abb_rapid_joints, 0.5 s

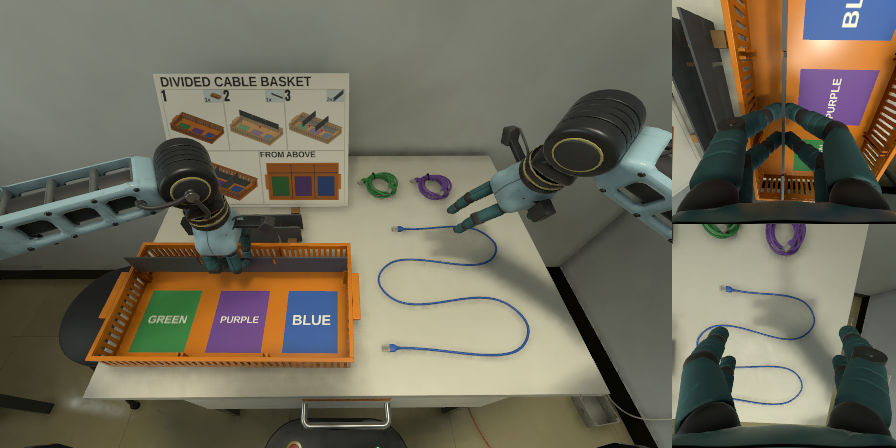R joints 52 66 -44 124 67 -96 128, 466 -278 927, 33 -4 -94, 16 -98 9, 112, tips 19 -66 131, 19 66 131, -19 66 131, -19 -66 131. L joints 79 56 -86 120 -100 87 -116, 414 185 851, 4 0 -100, -100 0 -4, 0, tips 19 6 130, 19 -6 130, -19 -7 131, -19 6 130. Torso joints 627. Base. Head 0 52. Camera 129 -1 1321, 62 0 -79, 0 -100 0
T_ROB_R: MoveAbsJ [51.8,65.9,-43.7,123.8,67.1,-95.8,127.6], vmax, fine, tool0;
T_ROB_R: g_MoveTo 111.7;
T_ROB_R: Set_thumb [18.6,-66.0,131.1];
T_ROB_R: Set_index [18.6,65.8,131.2];
T_ROB_R: Set_middle [-18.6,65.8,131.2];
T_ROB_R: Set_ring [-18.6,-65.8,131.2];
T_ROB_L: MoveAbsJ [78.7,55.9,-85.8,120.1,-100.2,87.3,-116.0], vmax, fine, tool0;
T_ROB_L: g_MoveTo 0.0;
T_ROB_L: Set_thumb [18.6,5.9,129.8];
T_ROB_L: Set_index [18.6,-6.4,130.5];
T_ROB_L: Set_middle [-18.6,-6.5,130.5];
T_ROB_L: Set_ring [-18.6,5.8,130.2];
Set_torso [627.2];
Set_base [0.0,0.0,0.0];
Set_head [-0.1,51.7];

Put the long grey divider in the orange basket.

T_ROB_R: Set_thumb [18.6,-65.8,131.2];
T_ROB_R: Set_index [18.6,65.7,131.2];
T_ROB_R: Set_middle [-18.6,65.7,131.2];
T_ROB_R: Set_ring [-18.6,-65.7,131.2];
T_ROB_L: MoveAbsJ [77.4,55.6,-86.8,119.8,-101.9,86.0,-115.8], vmax, fine, tool0;
T_ROB_L: Set_thumb [18.6,-16.2,116.8];
T_ROB_L: Set_index [18.6,28.6,102.5];
T_ROB_L: Set_middle [-18.6,28.5,102.5];
T_ROB_L: Set_ring [-18.6,-27.6,103.8];
Set_base [-0.2,0.2,0.0];
